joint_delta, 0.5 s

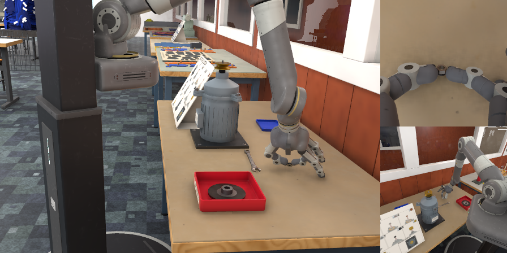R joints 45 58 -7 104 67 42 -79, 508 -333 22, 46 22 -86, 59 -80 10, 10, tips 0 -20 158, 30 95 176, 0 13 160, -30 95 176. Torso joints 763. Base. Camera -400 -1036 488, 55 78 -31, 82 -57 4

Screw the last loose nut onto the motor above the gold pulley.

R549525529490514537440490t500505497i500501499m500492496r500499500 B500500500
